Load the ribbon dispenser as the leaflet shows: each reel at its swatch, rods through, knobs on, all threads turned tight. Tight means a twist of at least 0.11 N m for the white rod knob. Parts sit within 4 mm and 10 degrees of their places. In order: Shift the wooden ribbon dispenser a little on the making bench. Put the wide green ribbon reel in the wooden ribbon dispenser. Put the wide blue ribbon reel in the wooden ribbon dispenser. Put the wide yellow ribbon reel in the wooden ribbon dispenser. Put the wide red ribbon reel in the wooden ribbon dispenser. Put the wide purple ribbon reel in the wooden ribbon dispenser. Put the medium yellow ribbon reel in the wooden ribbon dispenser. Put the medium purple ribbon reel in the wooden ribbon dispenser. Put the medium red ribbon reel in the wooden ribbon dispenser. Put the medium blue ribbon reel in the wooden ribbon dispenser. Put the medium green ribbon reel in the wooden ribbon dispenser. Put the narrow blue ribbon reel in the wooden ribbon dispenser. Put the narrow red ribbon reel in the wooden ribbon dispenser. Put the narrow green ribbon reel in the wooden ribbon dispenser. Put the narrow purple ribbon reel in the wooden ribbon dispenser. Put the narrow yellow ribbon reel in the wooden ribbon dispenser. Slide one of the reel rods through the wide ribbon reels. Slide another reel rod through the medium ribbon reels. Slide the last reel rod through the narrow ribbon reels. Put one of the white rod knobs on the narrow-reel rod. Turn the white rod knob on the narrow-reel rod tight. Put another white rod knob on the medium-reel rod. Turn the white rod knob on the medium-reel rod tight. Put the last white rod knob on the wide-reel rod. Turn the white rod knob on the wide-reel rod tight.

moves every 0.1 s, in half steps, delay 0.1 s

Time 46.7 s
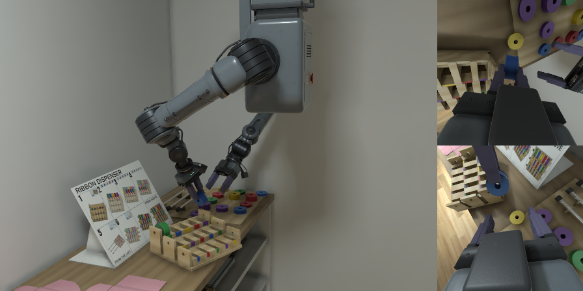C512 R493640686448572453434502575076e575534743 L474638657528592528566460564026e449551568

R532520597522504474500 L460496432484500515500
R530520598520504475500 L459496430483498516500
R530520598520506475500 L462496431484498515500
R532520597521506472500 L463496433484500515500
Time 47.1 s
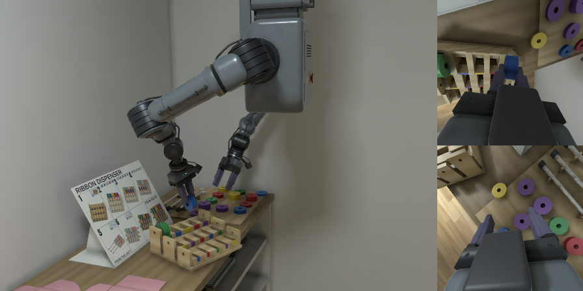C512 R500644708462587468438502578076e575528745 L465637642517597517569476568026e445547561

R532520597521504472500 L460498432484500515500e485476478
R531520600522504474500 L459498435485500517500e484472481
R532520597522506474500 L463500435484500515500e488482481
R532522597521506472500 L468506442486498512500e493490481
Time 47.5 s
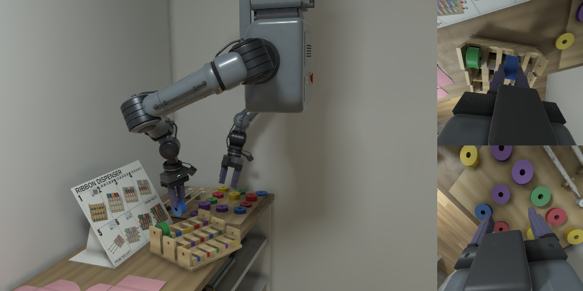C512 R507648729480596483441501581076e573527746 L457637627506600506571492570026e442542556

R530520598519504473500 L476516456489498511500
R528520592520504475500 L483524473494500507500
R524528572516504481500 L492528486
R516536545512502487500e476528494 L498526494498500501500
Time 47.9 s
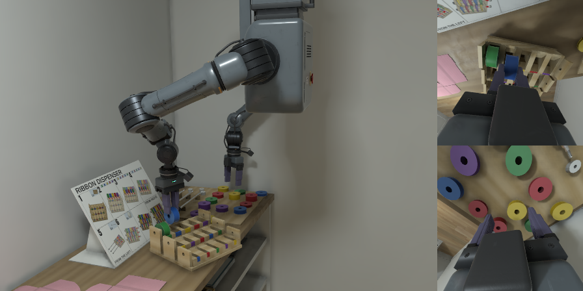C512 R513653749497600497444500583076e569533745 L453641620501600500571499571026e442543554

R509534522 L500516500
R501526508 L501506502
R500516500
R499506498
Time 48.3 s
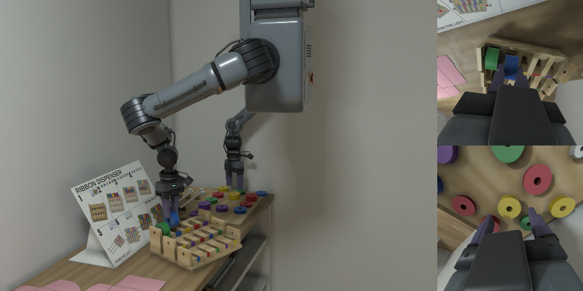C512 R514659751500600500444500583076e566537744 L453644620501600500571500571026e443544554

hold
hold
hold
R499518498 L500504500
